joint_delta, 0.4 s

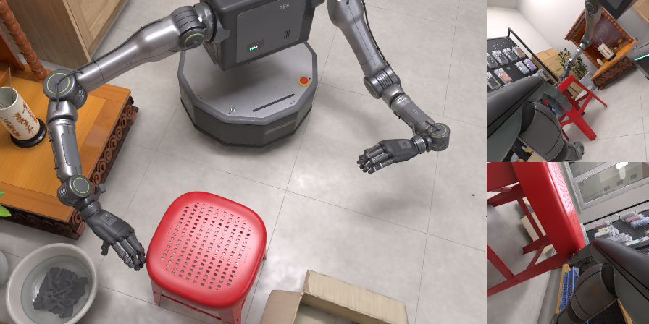R joints -6 81 83 126 -33 -90, 578 -726 359, 54 -21 -81, 66 70 26, 114, tips 18 -13 147, 25 123 149, 5 124 149, -15 125 145, -33 123 122. L joints 36 21 73 -80 98 99, 630 153 309, -2 -64 -77, 23 74 -63, 62, tips 18 -15 148, 25 -96 149, 5 -96 149, -15 -96 145, -33 -98 130. Torso joints 118. Camera 1066 -604 1685, -41 23 -88, 45 89 3

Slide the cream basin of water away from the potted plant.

R501499501499499500500t500500500i501505498m500500500r500500500 L500500500500500500501t500500500i500499500r500500500
